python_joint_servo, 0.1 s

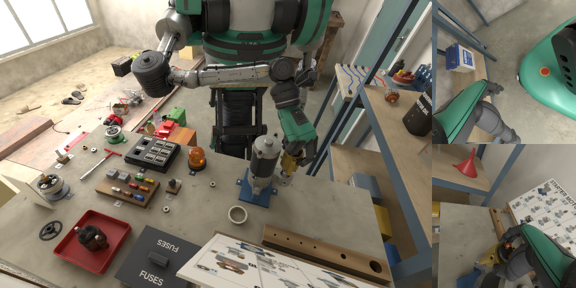R joints 73 21 -79 105 42 -78 58, 456 78 1047, 2 0 -100, 91 41 2, 44, tips 16 16 125, 25 74 125, 7 75 125, -10 42 56, -22 42 51. L joints -20 22 -22 51 23 -16 7, 52 312 489, -48 2 -88, -88 1 48, 96, tips 15 12 123, 21 -106 124, 4 -106 125, -13 -107 122, -28 -104 102. Torso joints 362. Base. Camera 820 -164 1447, -72 5 -70, 6 100 1
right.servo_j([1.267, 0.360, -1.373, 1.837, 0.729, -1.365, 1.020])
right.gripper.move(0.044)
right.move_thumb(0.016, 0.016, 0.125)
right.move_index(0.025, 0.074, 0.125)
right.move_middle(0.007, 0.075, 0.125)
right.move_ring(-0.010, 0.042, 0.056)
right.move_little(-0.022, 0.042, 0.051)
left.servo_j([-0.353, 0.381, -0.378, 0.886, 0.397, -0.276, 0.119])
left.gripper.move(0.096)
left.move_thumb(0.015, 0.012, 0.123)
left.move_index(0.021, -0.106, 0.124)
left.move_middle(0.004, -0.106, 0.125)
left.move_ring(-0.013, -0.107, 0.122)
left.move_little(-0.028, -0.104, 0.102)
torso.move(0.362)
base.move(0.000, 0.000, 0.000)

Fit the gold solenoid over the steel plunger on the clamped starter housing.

right.servo_j([1.241, 0.363, -1.389, 1.827, 0.701, -1.339, 1.023])
right.gripper.move(0.029)
right.move_thumb(0.017, 0.043, 0.118)
right.move_index(0.023, 0.061, 0.122)
right.move_middle(0.006, 0.061, 0.121)
right.move_ring(-0.010, 0.042, 0.057)
right.move_little(-0.021, 0.041, 0.051)
left.servo_j([-0.354, 0.381, -0.377, 0.886, 0.396, -0.276, 0.120])
